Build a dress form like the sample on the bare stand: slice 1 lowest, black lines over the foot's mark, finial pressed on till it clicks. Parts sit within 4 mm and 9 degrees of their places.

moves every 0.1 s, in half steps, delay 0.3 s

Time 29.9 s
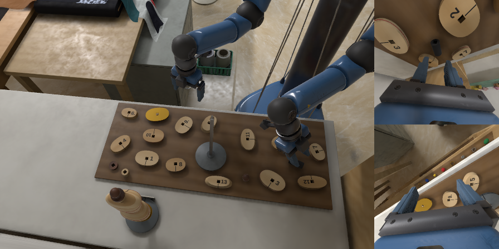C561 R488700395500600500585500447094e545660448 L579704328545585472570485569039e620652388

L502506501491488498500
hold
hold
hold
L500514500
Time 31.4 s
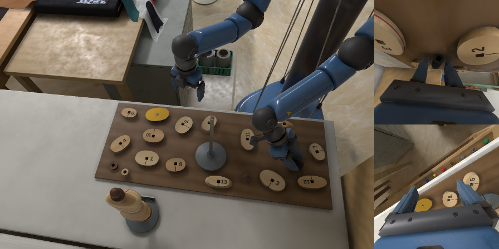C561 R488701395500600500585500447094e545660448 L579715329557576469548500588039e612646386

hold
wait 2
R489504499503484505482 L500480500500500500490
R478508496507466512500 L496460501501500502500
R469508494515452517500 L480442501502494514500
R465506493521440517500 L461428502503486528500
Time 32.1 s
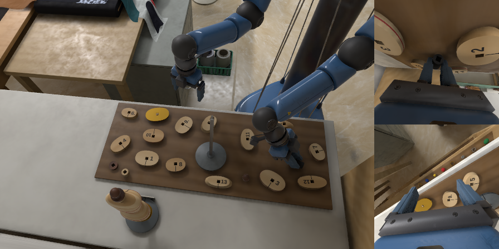C561 R488701395500600500585501448094e545660448 L580715329557576469548500588022e612646386

R460504490526432520500 L439418504505482542500
R458502489529428521500 L419416507505482550500
R458502489529428521500 L408418510504484553500
R455500487529428521500 L404418513503484551500
R457500485529426523500 L402416514505484548500
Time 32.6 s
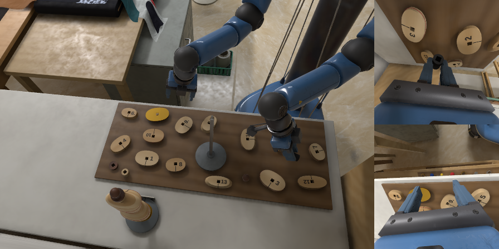C561 R478703393480597513598520501076e544658444 L569696330538590476538509592021e615648386

R456500483529426523500 L406412511504486547500
R456502481531426523500 L411406507504486547500
R457502480532428520500 L416402504504486547500
R462500481532430520500 L418398503505486550500
R464500483532434520500 L420398503506486554500
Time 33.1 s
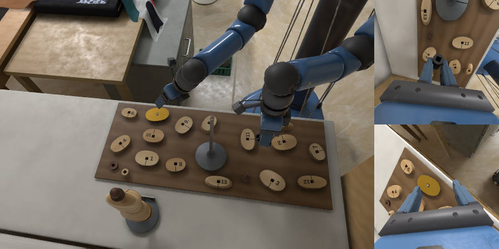C561 R466703388450586514567527569076e546658442 L542673333496598482517519597021e610643383

R471502485527442517500 L421408507510488560500
R477502485523452517500 L421420513513490563500
R483506490518462514500 L430444517515490556500
R490510494513474509500 L443466517515492548500
R495506497505486505500 L458488513512494536500
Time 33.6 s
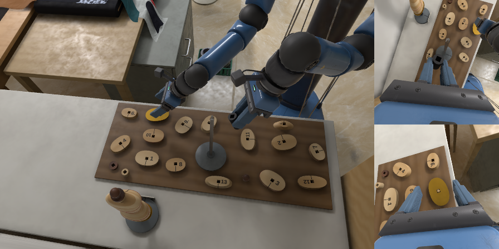C561 R456704383431572501509508599076e548659444 L520646334450585485495515599021e606638380

L473504509508496523500
L487508506505498511500
hold
hold
hold
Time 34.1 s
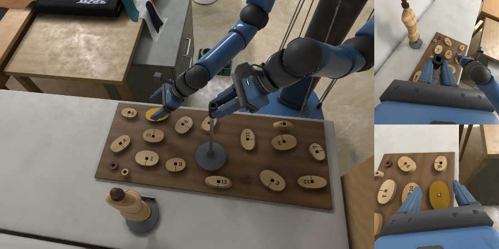C561 R454705382427568494492500600076e549660446 L507640338425565489486500599021e609642381

L502508499
L502518501
L502522501
L502520499
L502526499
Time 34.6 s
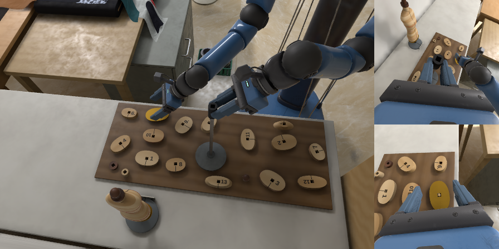C561 R454705382427568494492500600076e549660446 L507642338424565490486500599021e610643382

L500536500
L502556499
L502570499
L502586501
L502598501
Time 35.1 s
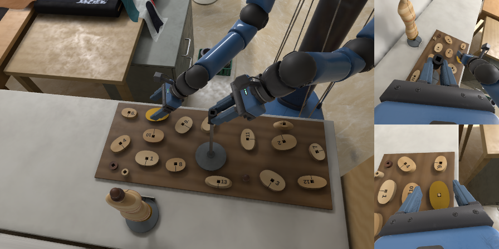C561 R454705382427568494492500600076e549660446 L507650338424565490486500599021e612645383

L502602499
L502604499
L502602499
L502598501
L502588499
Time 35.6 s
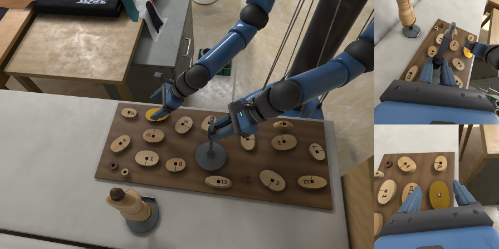C561 R454705382427568494492500600076e549660446 L507676338424565490486500599021e618650386

L502578499
L502562501
L502550501
L502536499
L502522499500500500519
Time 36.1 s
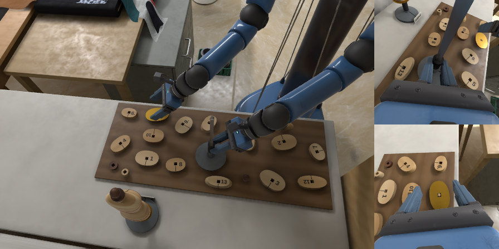C561 R454705382427568494492500600076e549660446 L507701338424564490486500599021e618651387

L502510499
hold
L502500499499500498500
hold
hold
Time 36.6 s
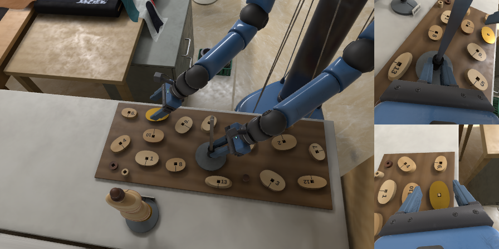C561 R454705382427568494492500600076e549660446 L507708338424564490486500599021e617650386

hold
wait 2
R500518500 L513486503
R501536502 L526472505
R501540502 L530470504
R500536500501502502473 L526474503
